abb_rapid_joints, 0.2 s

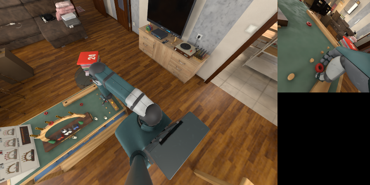R joints -14 69 105 -30 0, 557 138 787, -2 -1 -100, 97 24 -2, 39, tips 15 20 124, 24 73 126, 6 74 126. Torso joints 777. Base. Camera -9 131 1711, 38 -31 -87, -63 -77 0
MoveAbsJ [-13.9,69.2,104.7,-29.7,-0.1], vmax, fine, tool0;
g_MoveTo 39.0;
Set_thumb [14.9,19.8,124.3];
Set_index [23.7,73.5,125.7];
Set_middle [6.3,74.1,125.5];
Set_torso [776.7];
Set_base [0.0,0.0,0.0];

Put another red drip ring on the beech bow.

MoveAbsJ [-13.8,70.6,103.7,-30.3,-0.2], vmax, fine, tool0;
g_MoveTo 38.9;
Set_thumb [15.0,19.9,125.0];
Set_index [23.8,74.2,125.8];
Set_middle [6.2,73.7,125.5];
